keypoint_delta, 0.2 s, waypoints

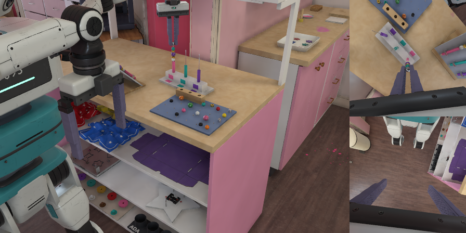R -174 430 613, 0 100 0, 55 0 84, 128. L -13 477 1398, 0 100 1, -98 0 -22, 13. Base. Camera 665, -1 52 85, 100 1 0

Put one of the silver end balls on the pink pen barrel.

R500500501 L501507500504500499495500498 B500500500
